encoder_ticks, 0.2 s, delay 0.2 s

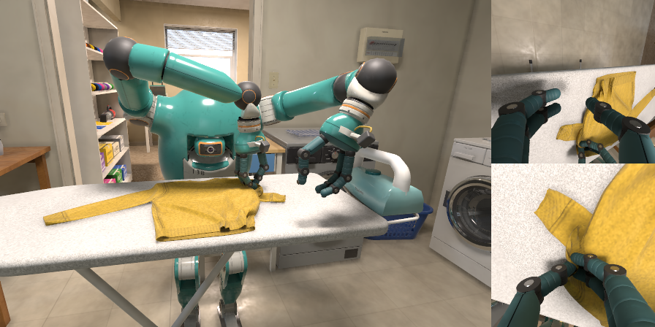R joints 144 34 -98 98 -63 66 -22, 425 90 905, 0 11 -99, 31 -95 -10, 0, tips 0 -5 144, 12 4 146, -12 6 145. L joints 128 64 -91 66 -48 79 -65, 630 162 975, 0 -46 -89, -5 -89 46, 34, tips 0 26 146, 12 -25 147, -12 -24 147. Torso joints 367. Camera 1115 -94 1165, -94 22 -28, 22 98 2
3682,2436,937,3160,1331,2798,1797,0,0,-5,144,12,4,146,-12,6,145,3504,2770,1013,2803,1499,2942,1309,34,0,26,146,12,-25,147,-12,-24,147,367

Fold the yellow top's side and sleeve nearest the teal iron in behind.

3665,2484,943,3211,1309,2730,1804,0,0,20,129,12,-16,135,-12,-13,136,3534,2725,991,2835,1454,2928,1391,19,0,17,144,12,-17,145,-12,-16,146,368
